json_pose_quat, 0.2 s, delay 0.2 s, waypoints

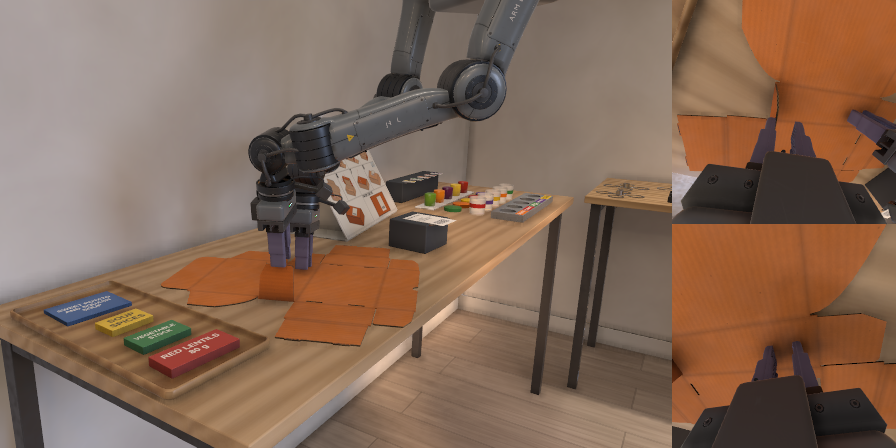R 380 -67 17, 5 12 -99, -42 -90 -13, 24. L 458 98 87, -8 -15 -99, -41 -89 17, 24. Base. Camera 612 1085 402, -25 -94 -24, -97 25 2
{"right": {"position": [0.380, -0.067, 0.017], "rotation": [0.063, -0.974, 0.216, -0.014], "gripper": 0.024}, "left": {"position": [0.458, 0.098, 0.087], "rotation": [0.084, 0.973, -0.214, -0.022], "gripper": 0.024}, "base": [0.000, 0.000, 0.000]}

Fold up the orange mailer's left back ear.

{"right": {"position": [0.380, -0.067, 0.012], "rotation": [0.063, -0.975, 0.213, -0.013]}, "left": {"position": [0.437, 0.057, 0.064], "rotation": [0.109, 0.970, -0.214, -0.024]}}
